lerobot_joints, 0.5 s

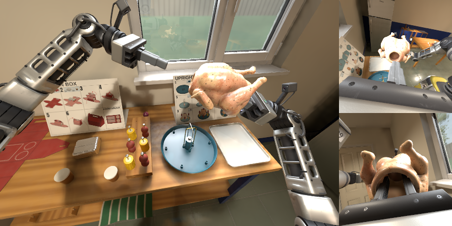R joints 20 21 0 98 -49 73 -67, 446 -136 374, 8 91 40, 100 -9 0, 34. L joints 73 42 -48 91 -51 72 -48, 462 64 442, -8 -94 -34, -100 8 0, 0. Torso joints 475. Base. Head 6 41. Camera 125 9 556, 75 8 -66, 11 -99 0
{"right_j1.pos": 20.1, "right_j2.pos": 21.4, "right_j3.pos": 0.3, "right_j4.pos": 97.7, "right_j5.pos": -49.1, "right_j6.pos": 72.8, "right_j7.pos": -67.2, "right_grip.pos": 31, "left_j1.pos": 73.2, "left_j2.pos": 42.0, "left_j3.pos": -48.3, "left_j4.pos": 91.4, "left_j5.pos": -50.5, "left_j6.pos": 71.6, "left_j7.pos": -47.6, "left_grip.pos": 0, "t1.pos": 475.2, "forward.pos": 0.0, "left.pos": 0.0, "turn_left.pos": 0.0, "pan.pos": 6.2, "tilt.pos": 41.1}

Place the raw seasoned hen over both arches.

{"right_j1.pos": 20.1, "right_j2.pos": 20.8, "right_j3.pos": 0.3, "right_j4.pos": 98.1, "right_j5.pos": -48.7, "right_j6.pos": 72.1, "right_j7.pos": -67.2, "right_grip.pos": 53, "left_j1.pos": 72.7, "left_j2.pos": 40.3, "left_j3.pos": -49.3, "left_j4.pos": 93.0, "left_j5.pos": -52.4, "left_j6.pos": 68.8, "left_j7.pos": -46.5, "left_grip.pos": 0, "t1.pos": 475.6, "forward.pos": 0.0, "left.pos": -0.1, "turn_left.pos": 0.0, "pan.pos": 6.2, "tilt.pos": 41.1}
